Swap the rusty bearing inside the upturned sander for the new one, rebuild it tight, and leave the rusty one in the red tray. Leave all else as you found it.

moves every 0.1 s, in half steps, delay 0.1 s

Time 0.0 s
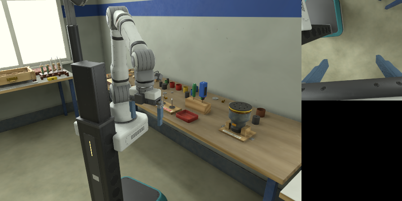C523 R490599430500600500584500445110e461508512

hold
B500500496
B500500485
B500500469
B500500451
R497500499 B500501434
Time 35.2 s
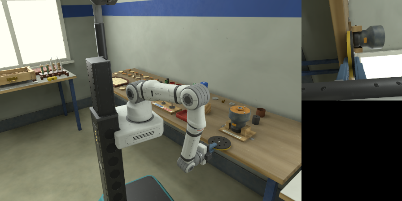C523 R582679501580499560500400498011e542587457

hold
hold
R500508500495500504514
hold
hold
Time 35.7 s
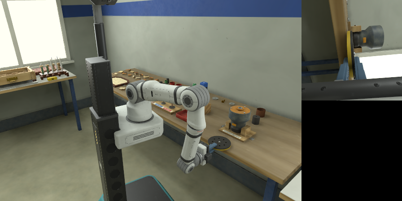C523 R582679501580499560499400498014e542588457

hold
hold
hold
hold
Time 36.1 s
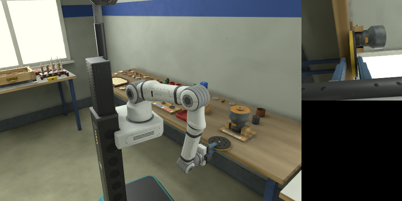C523 R582680501580501560501400500025e542587457

hold
R483498487
R465496472
R450484462
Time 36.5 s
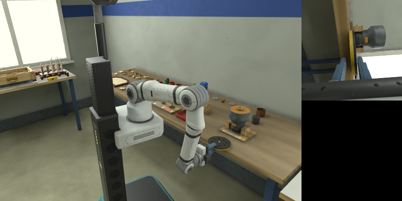C523 R578680498580501560501400500025e538586454

R451464464
R466426476
R481392490497498499537
R491376512491490493500
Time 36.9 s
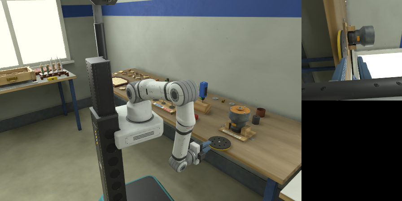C523 R571665493580501560501400501027e527571452

R495380534485478486500
R500404559474464480500
R503430580465452472500
R506452587459448468500
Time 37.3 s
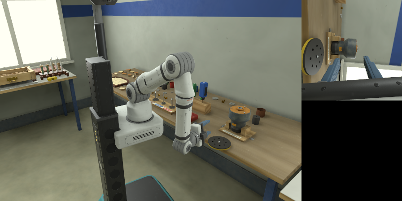C523 R570644504563504577484403518062e528549466

R506466587459446468500
R503472586459446468500
R504474583459448468500
R504474583459448468500
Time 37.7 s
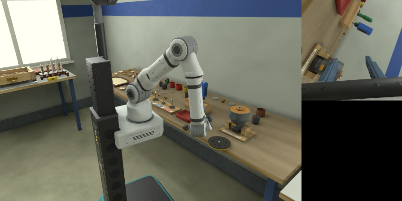C523 R572637522531520593452419534062e533536485

R504474582459448468500
R505476579459448468500
R507476578459448468500
R506476576459448468500
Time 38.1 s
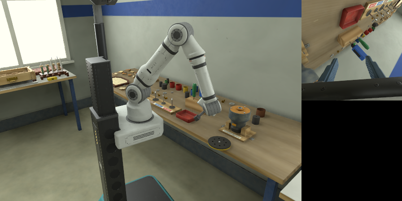C523 R573632539502545589422445530062e531524507

R505476575459448468500
R509476573459448468500
R511476573460448470500
R512474570459448468500
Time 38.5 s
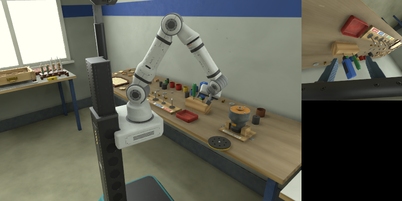C523 R575627555484572567404472507062e522516525

R512474568459448468500
R512472568459448468500
R516472569459448468500
R519472572459450468500
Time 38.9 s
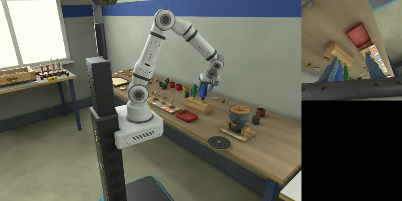C523 R578621570483593534404492474062e513512538

R522472579459450468500
R525476595463454473500
R527482611470462477500
R528494620482476485500
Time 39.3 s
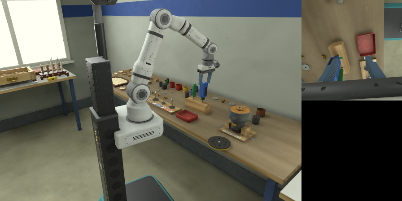C523 R584616590497600504418500443062e513513550

R525502617491490493500
R518506591
R511504562
R504502528
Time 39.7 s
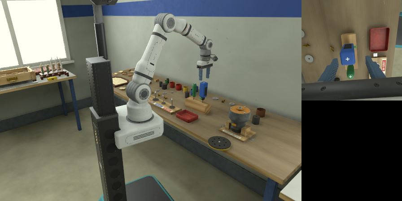C523 R588617611500600499420500440062e519519562

hold
R500500500
hold
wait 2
R502498499
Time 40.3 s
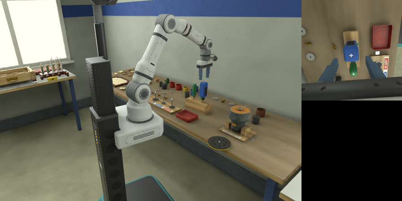C523 R588617612500600500420500440062e519519562

hold
hold
hold
R501524497
R503554497
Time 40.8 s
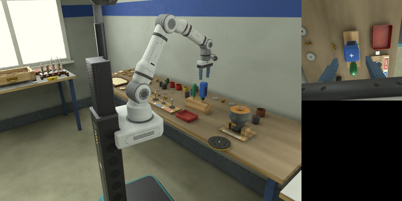C523 R589617612500600500420500440062e520520563

R504588499
R502608499
R500596500
R500568500500500500460
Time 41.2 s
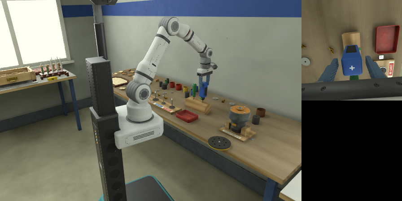C523 R589637611500600499420499440062e527525567

R499534498500500500460
R499510498500500500460
R500500500502500499460
R500498500502500499460
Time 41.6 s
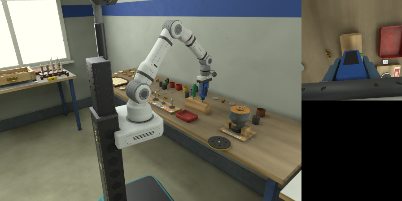C523 R589643611500600500420500440042e529527569

R500498500500500500490
R500498500500500500490
R500498500500500500490
hold
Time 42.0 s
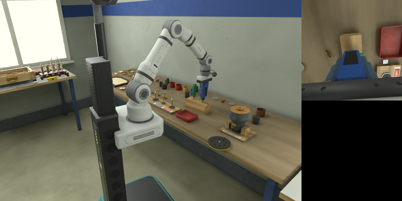C523 R589643611500600500420500440042e529527569

hold
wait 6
R498478501
R498452501
R498418501
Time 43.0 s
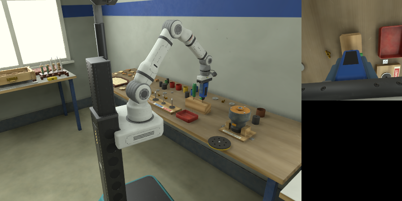C523 R589641611500600499420499440042e527525567

R498394501
R498378501
R497374499
R501372496
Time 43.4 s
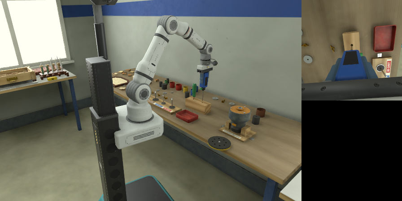C523 R589618611500600500420500440042e519519562

R503376490
R511396473
R522420448
R534454418
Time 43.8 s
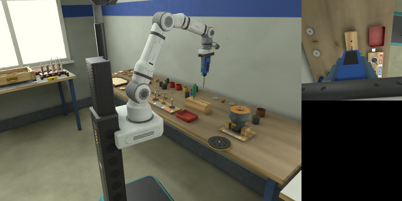C523 R591594607500600500420500440042e514515556

R543484395
R549500387
R550506384
R550506384
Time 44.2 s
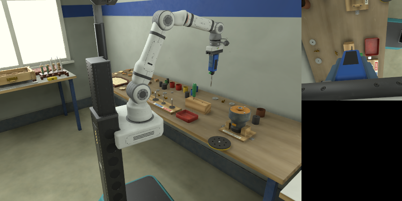C523 R600591585500600500420500440042e516514548

R550506384497500499500
R550506384
R548506385
R547506383499500498500
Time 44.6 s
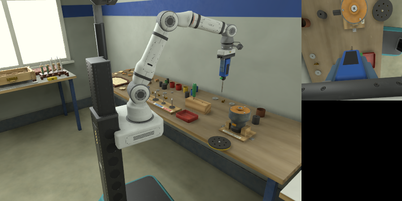C523 R611592560500600500420500440042e522516540

R550506384
R550504384
R547506388
R542508402
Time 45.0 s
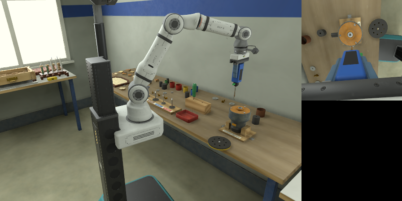C523 R621594535500600500420500440042e530520532

R533512425
R519524457
R508532482
R501522497
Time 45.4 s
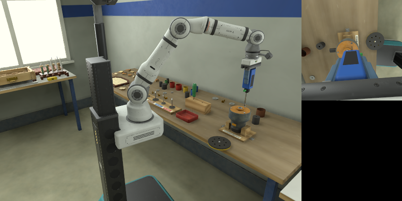C523 R627599521500600500420500440042e535523528

hold
hold
hold
R500512500
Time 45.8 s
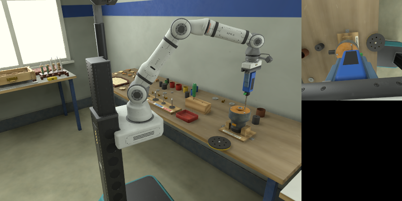C523 R627601521501600499420500440042e535523528

R503528501
R503532501
R500526500
R500514500499500498500
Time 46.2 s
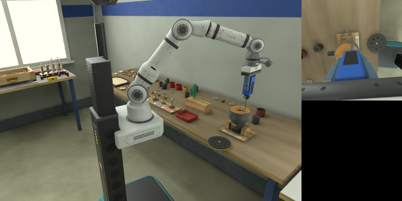C523 R627606521500600499420500440042e536524528

hold
R502512499
hold
hold
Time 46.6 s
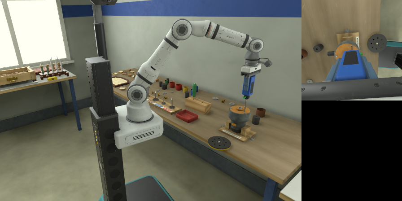C523 R627606521501600499420500440042e536524528

hold
R502514499
hold
hold
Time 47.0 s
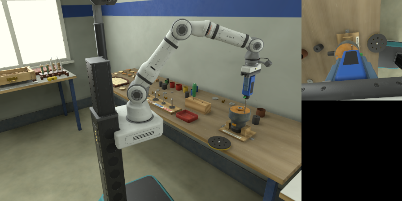C523 R627606521501600499420500440042e536524528

hold
hold
hold
hold
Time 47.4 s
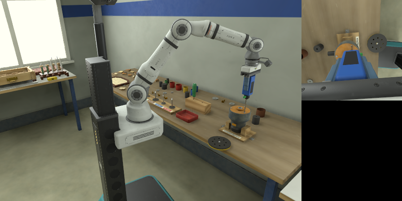C523 R627605521501600499420500440042e536524528

hold
R502516499
hold
hold
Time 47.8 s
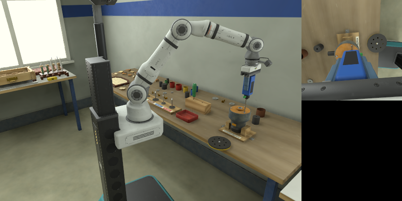C523 R627605521501600499420500440042e536524528

hold
R502516499
hold
hold
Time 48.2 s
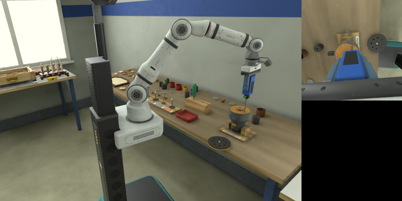C523 R627605521501600499420500440042e536524528

hold
hold
hold
hold
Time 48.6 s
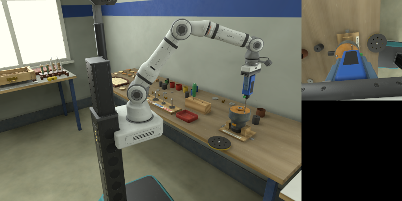C523 R627605521501600499420501440042e536524528

R502518499
hold
R502516499
hold
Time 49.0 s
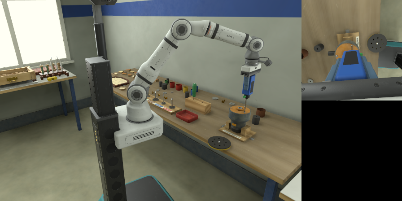C523 R627605521501600499420501440042e536524528

hold
hold
R502514499
hold
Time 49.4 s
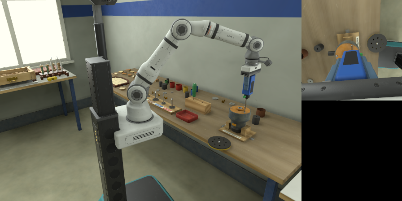C523 R627605521501600499420501440042e536524528

hold
R500496500
R501478502
R504464511
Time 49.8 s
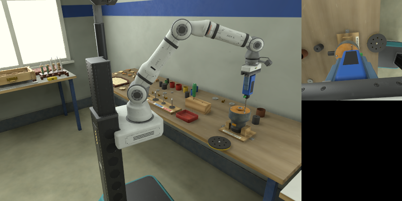C523 R627603521501600499420500440042e536524528

R509462526
R522480556
R532494578
R532502578
